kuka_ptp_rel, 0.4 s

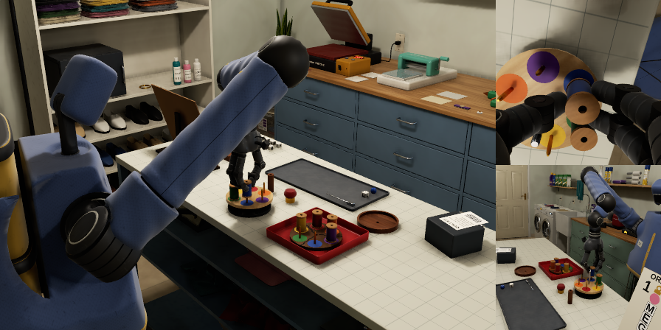R joints 129 1 -108 103 -66 37 -8, 602 193 113, -4 -4 -100, -93 -35 5, 19, tips 0 -21 176, 15 21 178, -15 20 177. Torso joints 461. Camera -105 -1404 899, 38 84 -38, 91 -41 -2

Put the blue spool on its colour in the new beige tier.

PTP_REL {A1 -1.37, A2 -0.19, A3 -0.50, A4 0.62, A5 0.61, A6 -1.73, A7 0.69}
GRIP(19.5)
SET_thumb({thumb_x 0.0, thumb_y -9.3, thumb_z 3.1})
SET_index({index_x 0.0, index_y 9.2, index_z 2.3})
SET_middle({middle_x 0.0, middle_y 6.3, middle_z 1.9})
